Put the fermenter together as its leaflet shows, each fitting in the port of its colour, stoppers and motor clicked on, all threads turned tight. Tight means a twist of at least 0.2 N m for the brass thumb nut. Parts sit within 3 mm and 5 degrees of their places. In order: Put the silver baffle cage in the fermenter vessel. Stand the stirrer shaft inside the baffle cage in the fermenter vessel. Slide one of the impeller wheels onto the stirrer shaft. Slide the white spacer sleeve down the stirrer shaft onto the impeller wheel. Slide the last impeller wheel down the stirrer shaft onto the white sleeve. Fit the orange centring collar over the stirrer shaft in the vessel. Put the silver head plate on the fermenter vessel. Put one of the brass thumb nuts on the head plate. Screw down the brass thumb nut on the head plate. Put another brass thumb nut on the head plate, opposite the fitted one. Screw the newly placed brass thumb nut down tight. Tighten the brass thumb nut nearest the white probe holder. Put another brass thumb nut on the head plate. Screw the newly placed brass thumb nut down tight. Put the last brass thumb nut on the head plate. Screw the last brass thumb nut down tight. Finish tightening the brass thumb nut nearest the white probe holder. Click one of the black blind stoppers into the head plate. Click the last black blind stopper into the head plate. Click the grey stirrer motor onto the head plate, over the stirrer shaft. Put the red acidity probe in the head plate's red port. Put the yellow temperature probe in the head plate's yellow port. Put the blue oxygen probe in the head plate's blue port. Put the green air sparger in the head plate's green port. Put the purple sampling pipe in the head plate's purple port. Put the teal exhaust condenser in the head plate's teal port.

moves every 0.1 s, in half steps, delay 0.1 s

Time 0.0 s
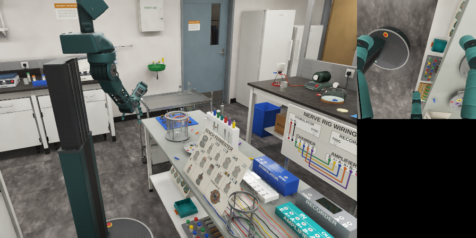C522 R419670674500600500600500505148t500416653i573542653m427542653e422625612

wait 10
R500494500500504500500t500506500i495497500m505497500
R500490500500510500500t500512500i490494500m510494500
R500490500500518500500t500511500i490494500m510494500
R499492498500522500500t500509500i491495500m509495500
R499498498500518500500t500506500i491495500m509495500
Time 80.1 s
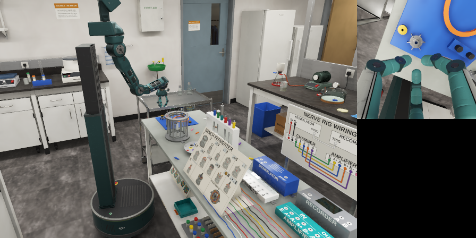C522 R462682774500600500538500408021t500481653i516509652m484509652e422627712

hold
hold
R500502500
R500514500e500514500
R500532500500498500500e500532500
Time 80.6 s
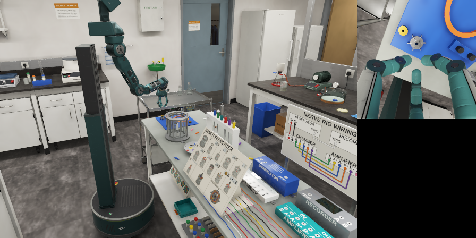C522 R462684774500600500538500408021t500481653i516509652m484509652e422628712

R500546500e500544500
R500554500e500544500
R500550500e500542500
R500542500e500542500
R500538500e500542500
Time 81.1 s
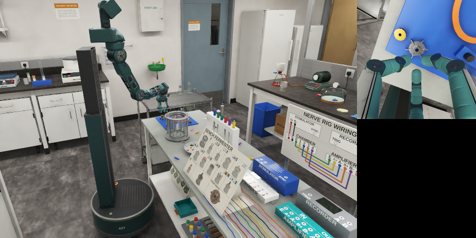C522 R462696774500600500539500408021t500481653i516509652m484509652e422640712

R500534500e500542500
R500522500e500536500
hold
hold
hold
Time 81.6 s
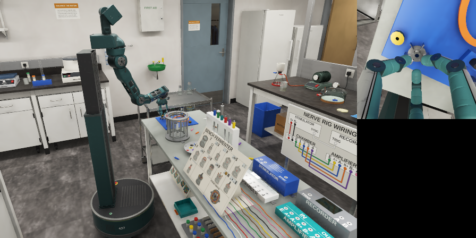C522 R462701774500600500539500408021t500481653i516509652m484509652e422647712

hold
hold
R502510499500502500500t500495500i505503501m496502500
R502520499500504500500
R500534500500506500500
R500540500499506498500m498501500
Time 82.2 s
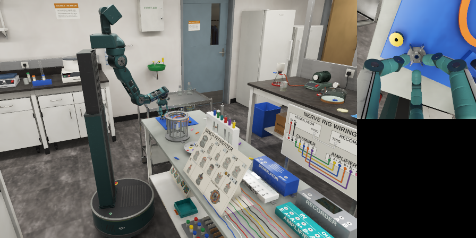C522 R462704774500600500537500407029t500477653i520512653m481511652e421647711

R500532500
R500520500
hold
hold
hold
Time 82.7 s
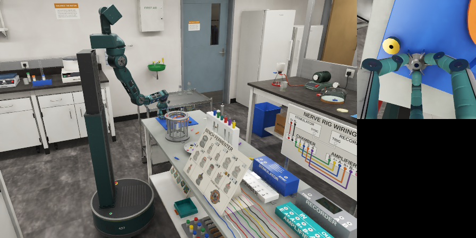C522 R462710774501600500535500406031t500476652i521512653m479512652e421647712

Ri497498500m502499500
Ri495497500m504497500
hold
Rt500503499i496498498m503498498
R500500500t500507498i491495496m508495496
R500486500t500508497i491495495m508495496
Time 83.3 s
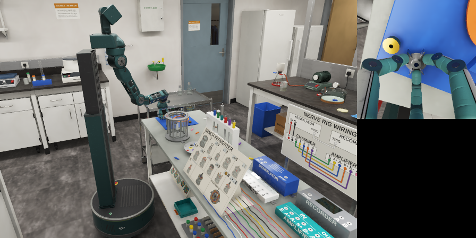C522 R463710774501600500535500406025t500479652i518510652m482510652e421647711

R501470497501502502500t500507498i491495495m509495496
R508456483501508502500i490494495m510494496
R514448465500514500500t500508497i489494494m511494495
R520440444500520500500t500509496i488493494m512493494
R527434430500526500500i487492493m513493493
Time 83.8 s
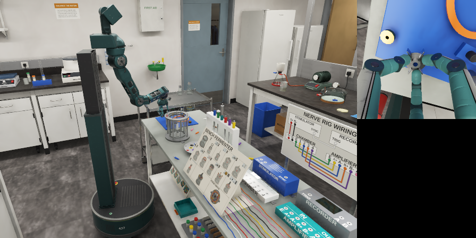C522 R465698767500600501526500404024t500480652i517510652m483510652e420648707

R529434422498532501500t500510495i486492492m514492492
R529434422498532501500t500511495i485491492m515491492
R531436421498534501500t500512494i484491491m516491491
R533438420498534501500
R532440418498536501500
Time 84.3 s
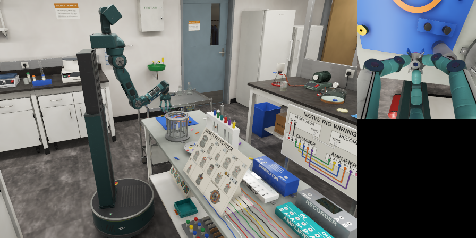C522 R473680746500600501497501400024t500480652i517510652m483510652e420650700

R532442418498536501500
R534446418500538500500
R534450418500538500500
R534454418498538501500
R532456418498536501500
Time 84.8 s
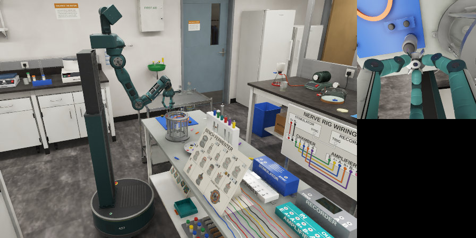C522 R482666724500600501463501407024t500480652i517510652m483510652e425649694

R531460417498536501500
R532464418498538501500
R534466418497538499500
R534468418497536499500
R532472418498536501500
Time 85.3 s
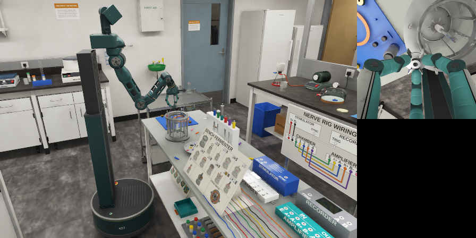C522 R490657702500600500434500425024t500480652i517510652m483510652e432646688

R530478424500534500500
R523488441500526500500
R514498460498516501500
R507508481497508499500
R502514495
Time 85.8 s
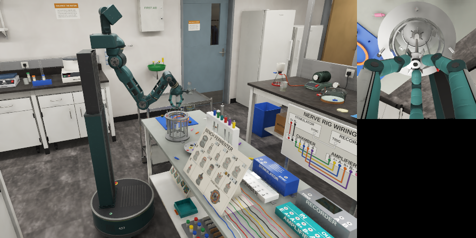C522 R496655688500600500420500440024t500480652i517510652m483510652e436644682

hold
hold
hold
R498508501
R498518501503500501500
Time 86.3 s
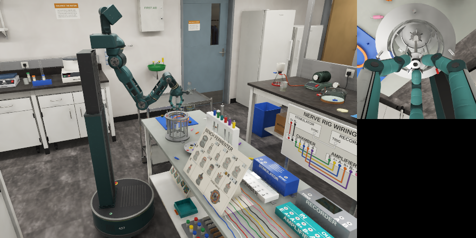C522 R496656688500600500420500440024t500480652i517510652m483510652e435645683

R498520501
R500518500
R500522500
R500528500
R500538500
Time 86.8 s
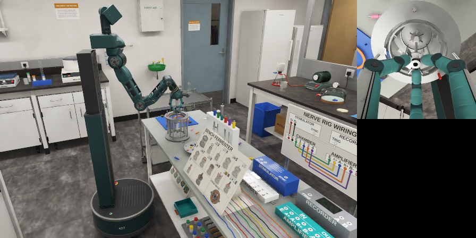C522 R496663688500600501420500440024t500480652i517510652m483510652e431647683

R500550500
R500564500
R500570500
R498556501
R498534501
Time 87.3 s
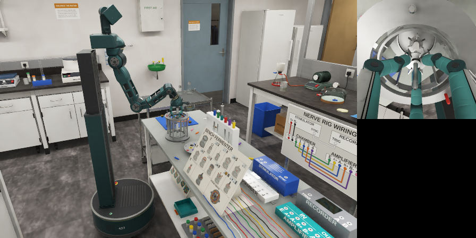C522 R495678688499600501420500440024t500480652i517510652m483510652e423650684

R500516500
hold
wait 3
Rt500512495
Rt500509497i488493494m512493494
Rt500503499i495497498m505497498
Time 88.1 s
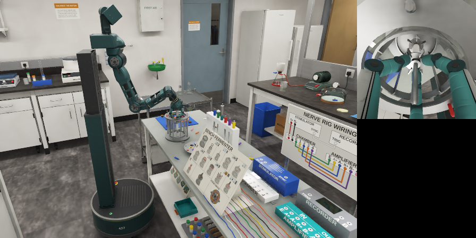C522 R495680688500600501420500440024t500480652i517510652m483510652e422650684

Rt500499500i501500500m499500500
R500496500t500499500i501501500m499501500
R500484500i502501500
R500466500
R500446500i501500500
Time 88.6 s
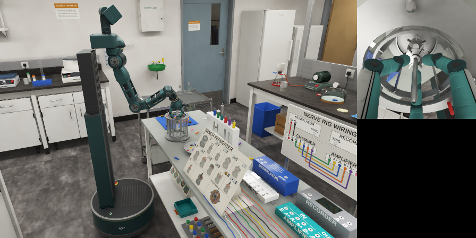C522 R495678688500600501420500440026t500479652i518511652m482510652e423650684

R500430500
R500424500
R500430500
R500448500
R500466500
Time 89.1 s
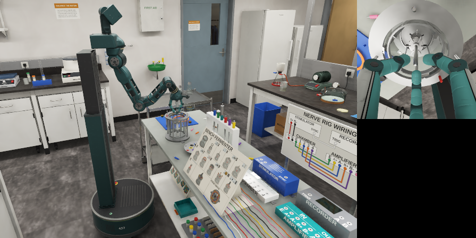C522 R495660688500600501420501440026t500479652i519511652m482511652e433646683

R500484500
hold
hold
R511498508t500496500i503502500m497502500
R524496522500498500500t500491500i508504500m492505500
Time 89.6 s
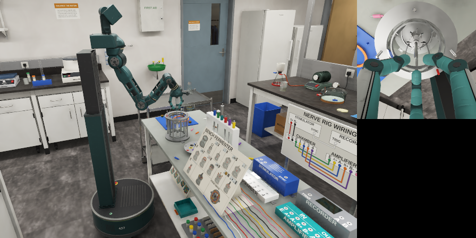C522 R496657688500600501420500440026t500479652i519511652m482511652e435645683

R541504545500496500500t500486500i512507500m488507500
R555512565500496500500t500483500i515509500m485509500
R560518580500494500500t500482500i516509500m484509500
R555524589500494500500t500482500i516509500m483510500
R546528593499494498500t500483500i516509500m483510500
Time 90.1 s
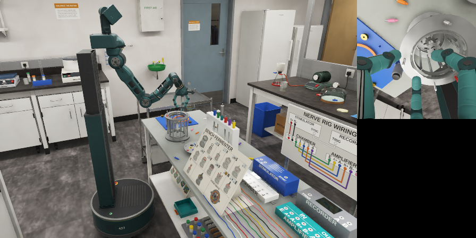C522 R508660704499600501422500437069t500456652i537521652m464521652e443640690

R540532594501494497500t500483500i517510500m483510500
R532536596501494497500t500482500i517510500m484509500
R521540596501494497500t500482500i516510500m484509500
R512544596501494497500t500481500i516509500m484509500
R503550596501494497500t500485500i514508500m486508500
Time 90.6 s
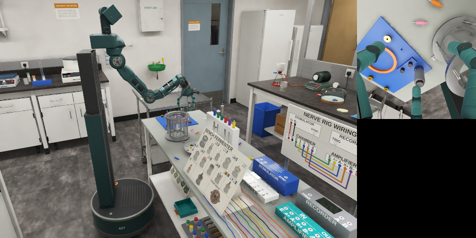C522 R517669729499600500426500433126t500428653i562536653m438536653e446637702

R493552594501494497500
R485554591501494497500t500496500
R477558586502494499500
R470562583502494499500
R464564579499494498500
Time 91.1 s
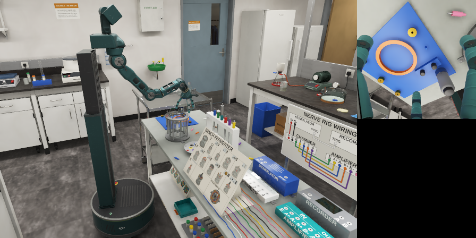C522 R513684753499600500430500429148t500415653i573542653m427542653e443636712

R462564573
R463560562502496499500
R467552547502496499500
R478542528
R490532511
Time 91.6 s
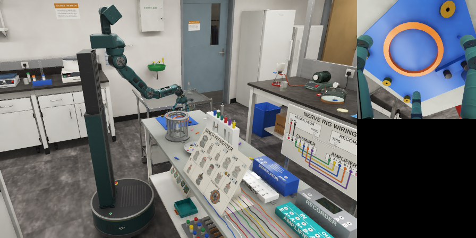C522 R504699769500600500432500426148t500415653i573542653m427542653e439636718

R498518501
hold
hold
hold
R500514500
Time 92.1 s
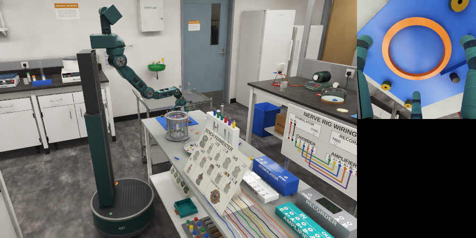C522 R504703770500600500432500426148t500415653i573542653m427542653e439636718

R500528500
R502534499
R502534499
R500526500
R500516500
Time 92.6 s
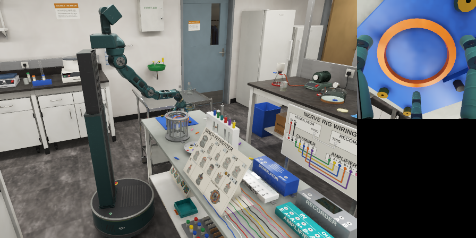C522 R504710770500600500432500426148t500415653i573542653m427542653e441634720

R500506500
R500502500
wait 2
Rt500503500i497498500m502499500
Rt500506500i495497500m504497500
Rt500505500
Rt500504499i497498499m503498499
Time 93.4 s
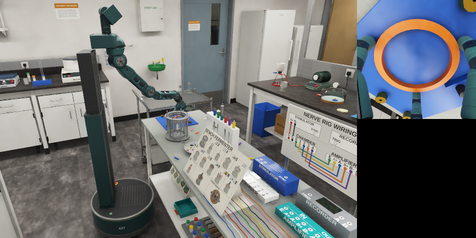C522 R504711770500600500432500426141t500421652i568539653m432539653e441634720

Rt500503500i497498500m503498500
Rt500501500i501500500m503498500
Ri498499501m502499501
Rt500505502i491495502m508496502
Rt500511503i484490503m513492503
Rt500513503i483490503m516491503
R500498500
R500482500
